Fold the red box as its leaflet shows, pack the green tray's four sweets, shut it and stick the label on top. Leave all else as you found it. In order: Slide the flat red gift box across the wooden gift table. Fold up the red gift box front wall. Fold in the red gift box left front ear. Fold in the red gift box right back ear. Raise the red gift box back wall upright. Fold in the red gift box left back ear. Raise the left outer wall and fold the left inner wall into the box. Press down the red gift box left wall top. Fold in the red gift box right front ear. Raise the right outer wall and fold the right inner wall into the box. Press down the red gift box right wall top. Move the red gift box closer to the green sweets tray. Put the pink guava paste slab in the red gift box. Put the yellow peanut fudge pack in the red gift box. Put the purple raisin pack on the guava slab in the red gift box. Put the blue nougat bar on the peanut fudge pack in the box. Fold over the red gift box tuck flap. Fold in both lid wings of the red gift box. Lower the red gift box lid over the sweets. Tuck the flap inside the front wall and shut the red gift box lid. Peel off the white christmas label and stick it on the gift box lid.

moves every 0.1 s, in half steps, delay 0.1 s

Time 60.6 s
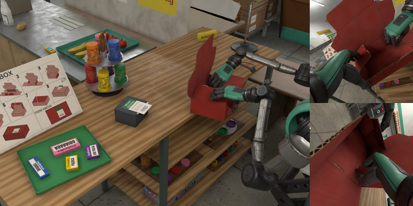C536 R579728598455589510457488411000t517532623i521547624m504542623r489543619l472549609e680696577 L578712545469590530575542450096t515509624i522396624m504398625r488400622l472401605e594727449

L481504510503502506500t500504498i499504501m500500501r500505500l500503502
L481504510503502506500t500498500i500505501m500500501
L483502508503504506500t500491502i500506501m500501500
L485502508t500490503i500505501
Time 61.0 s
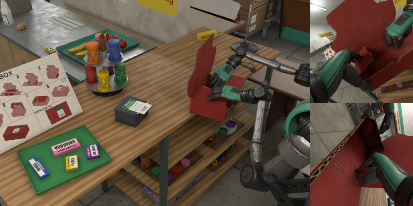C536 R579728598455589510457488411000t517532623i520547625m505542623r489543619l472549609e680696577 L575712547466588533573547450094t515512622i521403625m504402626r488405621l472405607e593727448

Rt505533485m501491494 L487504507502502502500t500486503i500509500m500507499r500502500l500502501
Lt500492502i500506500r500507500l500506502
hold
hold
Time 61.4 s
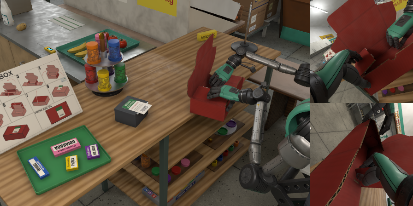C536 R579728598455589510456488411000t517532623i520547625m505542623r489543619l472549609e680696577 L574712547464587535571549450081t515505625i521410626m504408625r488409621l472408608e592727447

L498504502496500500500t500495501
L502506500494500501500
L506508499492502499500t500493501i500505500m500502500r500502500l500501500
L508510497490506497500
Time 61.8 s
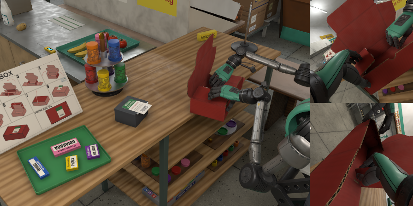C536 R579728598455589510456488411000t517532623i520547625m504542623r489543619l472549609e680696577 L574712547464587533571548449080t515504625i521409625m504409625r488413621l472411609e592727447

L506510499489512495500l500501500
L502512500489518495500i500505500r500501500l500501500
L500512502489518495500t500497500i500505500m501503500r500497500l500497500
L500510502491516495500t500496500i500505500m501504500
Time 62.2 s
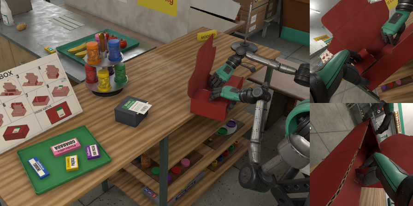C536 R579728598455589510457488411000t517532623i520547625m504542623r489543619l472549609e680696577 L576713546468590530568543441073t515498626i521411625m503408625r488415621l472413609e591726447

L500510504t500495500i500505500m501505500
Lt500494500i500506500m501506500r500505500l501506500
Lt500499500i500504501m501505501
Li501505500m501505501r500505500l500504500
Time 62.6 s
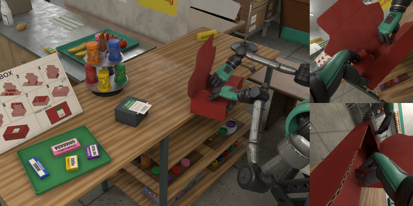C536 R579728598455589510457488411000t517532623i520547625m504542623r489543619l472549609e680696577 L576713546471591529564541435069t515495626i520413625m503409624r488413621l472412609e590726446

L498510502498504496500
L500512496496514496500l500501500
L501514490496524496500m500505500
L505512487496532496500t500498500
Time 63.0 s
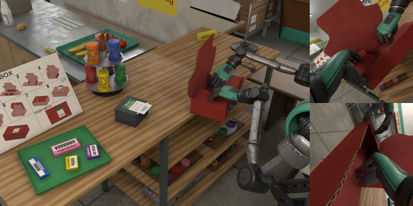C536 R579728598455589510457488411000t517533623i520547625m504542623r489543619l472549609e680696577 L576713546472591530561541433069t516496626i521414625m504409625r488416621l473416609e589726444

L504512485496536496500t500497500i500503500r500495500l500493500
L504512483495538494500t500496500m501506500
L502510482496538496500t500495500i500506500m501507500r500503500l500498500
L500508482498536498500t500496500i500503500m501507500r500499500l500499500
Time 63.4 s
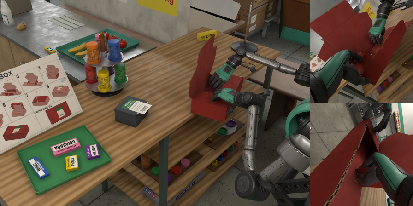C536 R579728597455589510457488411000t516533623i520547625m504542623r489543619l472549609e680696577 L578714542481592535543539419065t516493626i521416625m503409625r488412621l472410609e585724434

L496508482500536498500t500496499
L494506483504536498500t499505498i500494500m500502500
L490504485508532499500t499506499i500493500m500503500e472468445
L493504493504518500500i500494500e480478466
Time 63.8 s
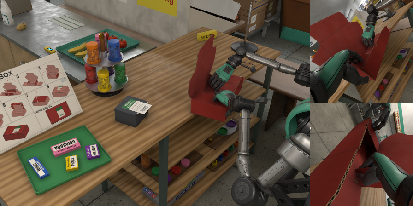C536 R579728597455589510457488411000t517533623i520547625m504542623r489543619l472549609e680696577 L578714539490591540520541411062t516489625i521415625m504409625r487412621l473411609e579719423

L496504498500506498500m500506500e493490489
Li499500500
Li500502500m501508500
R498502502500500500500 L498502502500500500500m501508500
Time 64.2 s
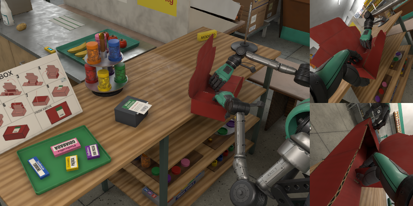C536 R579728597455589510457488411000t517533623i520547625m504542623r489543619l472549609e680696577 L577714538493590543513543411071t515495624i521409625m504408625r487412621l473410609e577716418

Rt505532485i499483491m501490493 Li500502500m501509500
Lm500507500
hold
L498502500
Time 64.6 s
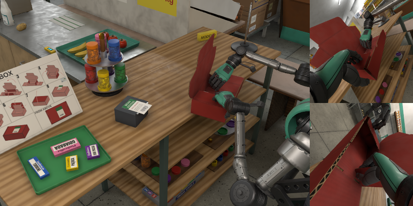C536 R579727598455589511457489411000t518533623i520546624m505542623r489543619l472549609e680696577 L577714538493590543513544411067t515495624i521412625m504414625r487412621l473410609e577716418

Rt503530487i499485493m501491493
R498516502494500501500t502524491i499488495m501492494r500501501 L494504503498512498500m500502500
R498528502492498501500t501518494i500491496m501493496r500502501 L492504503498526498500
R498530502492498499500t501515496i499492497m501494496 L492504501500522498500m500501501
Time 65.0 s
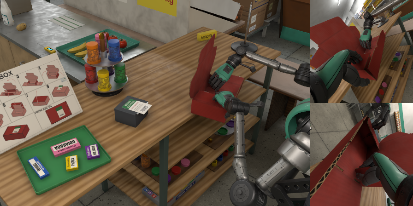C536 R579728598455589510457488411000t518533623i521547625m505542622r488543619l472549609e680696577 L577714538495590543510543410067t515495624i521412625m504414625r487412621l473410609e576715418

Rt499514495i497491496m500500501
Rt499513497i497492497r499501501
Rt499512497r499501501
Rt499510497i500493497 Lm501502500
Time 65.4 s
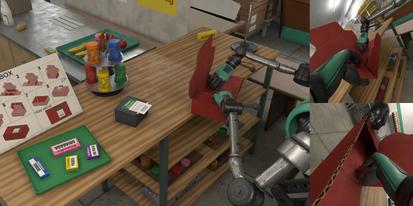C536 R579728598455589508457487411000t517533623i521548625m504543624r488545620l472549609e679696577 L577713538499590544501544410068t515495624i521412625m504412626r487412621l473410609e573712417

Rt500509498m500499499 L491506507498506498500
L480508516496520498500
L469508525496530500500
Rt499509498i499494498 L463506530496532500500m499502500
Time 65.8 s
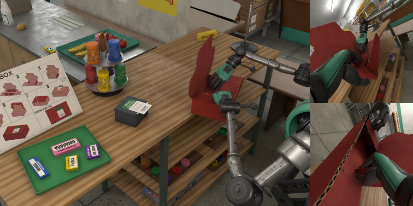C536 R579728598455589508456487411000t517532623i522548625m504543624r488545621l472549609e679696577 L576714539502590543495543410068t515495624i521412625m505412626r487412621l473410609e571711418

L461506534496532500500
L462506542492532501500
L467506548490530501500m499501500
L476504543492524503500
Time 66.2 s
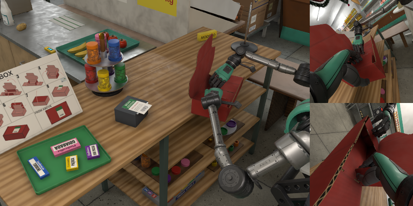C536 R579728598455589508456487411000t517533623i521548625m504544624r488545621l472549609e679696577 L569714545511592538473540412067t515495624i521412625m504413625r487412621l473410609e566707428

L483504532494516503500
hold
L495502507m500499500
hold
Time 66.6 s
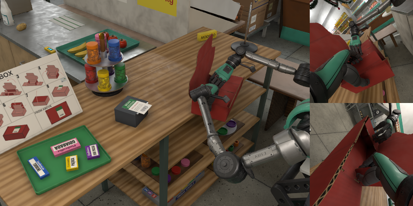C536 R579728598455589508457486411000t517533623i521548625m504544624r488545621l472549609e679696577 L566715551515594532461535415068t515495624i521412625m504413625r487412621l473410609e564705439

hold
Lt500499500
L496504504498500500500i500503500r500502500l500501500
L493506507492502503500t500491500i500505500m500502500r500506500l500506500
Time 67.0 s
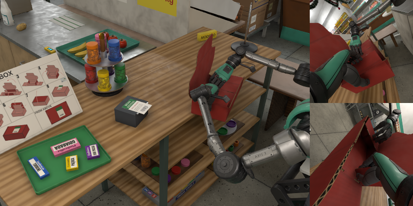C536 R579728598455589508457486411000t517533623i521548625m504544624r488545621l472549609e679696577 L566715551514593532462535415068t515496624i521412625m504412625r487412621l473410609e564705439

L491512509485502506500
L489516511479502508500i500504500m500503500r500505500
L487520511477500510500t498493500i500504500m500504500r500503500l500501499
L487522509475500513500t498493500i500504500m500505500r500503500l500502500
